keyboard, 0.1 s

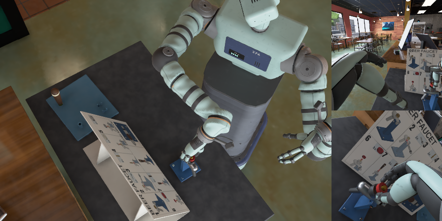R 115 1354 517, 0 100 0, -87 0 -50, 21, tips 12 22 104, 20 56 105, 5 55 106. L 394 1191 491, -77 62 11, 34 26 90, 81, tips 13 10 103, 18 -89 104, 3 -89 105. Base. Camera 1522, 1 89 46, 100 -2 0

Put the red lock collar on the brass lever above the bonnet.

R> a1 f1 q11 z8
